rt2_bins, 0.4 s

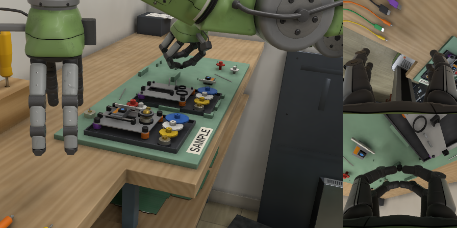R 482 -164 70, 35 -26 -90, 60 80 0, 8, tips 18 -12 131, 18 12 131, -18 5 130, -18 -7 130. L 434 404 143, 0 0 -100, 51 -86 0, 126, tips 18 74 147, 18 -74 147, -18 -74 147, -18 74 147. Base. Camera 120 814 374, 32 -86 -40, -92 -38 6

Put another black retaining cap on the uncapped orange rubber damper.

0 94 166 120 128 129 148 255 128 128 128 128 128 128 128 128 128 128 128 128 128 128 128 128 128 128 0 128 128 128 128 128 128 128 128 128 128 128 128 128 128 128
